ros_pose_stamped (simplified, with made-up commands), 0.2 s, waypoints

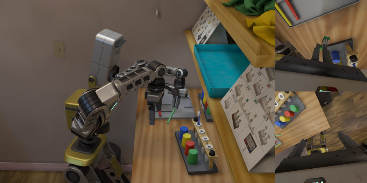R 367 -167 1230, 0 0 -100, 0 -100 0, 110. L 360 374 972, -8 -26 -96, 97 -25 -1, 11. Base. Camera 633 -1291 1932, -26 85 -46, 96 29 -1
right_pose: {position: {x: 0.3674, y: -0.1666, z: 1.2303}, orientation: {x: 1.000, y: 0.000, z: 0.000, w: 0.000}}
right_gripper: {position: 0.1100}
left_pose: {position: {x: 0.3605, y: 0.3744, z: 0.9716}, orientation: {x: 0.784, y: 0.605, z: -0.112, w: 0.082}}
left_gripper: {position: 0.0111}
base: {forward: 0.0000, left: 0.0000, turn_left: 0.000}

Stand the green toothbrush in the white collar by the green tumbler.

right_pose: {position: {x: 0.3676, y: -0.1667, z: 1.2302}, orientation: {x: 1.000, y: 0.000, z: 0.000, w: 0.000}}
left_pose: {position: {x: 0.3864, y: 0.3331, z: 0.9896}, orientation: {x: 0.826, y: 0.559, z: -0.062, w: 0.041}}
left_gripper: {position: 0.0072}
base: {forward: 0.0002, left: -0.0001, turn_left: 0.000}
